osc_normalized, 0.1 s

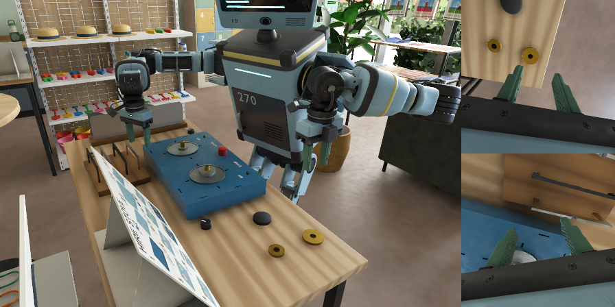R 503 -207 128, 0 0 -100, 25 -97 0, 67. L 342 402 214, -1 1 -100, -96 28 1, 46. Base. Camera 1009 751 614, -63 -62 -46, -70 71 0

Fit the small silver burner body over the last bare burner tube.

[0.045, -0.133, -0.001, 0.000, 0.000, 0.000, -0.22, 0.000, 0.000, 0.000, 0.000, 0.000, 0.000, 0.17, 0.000, 0.000, 0.000]
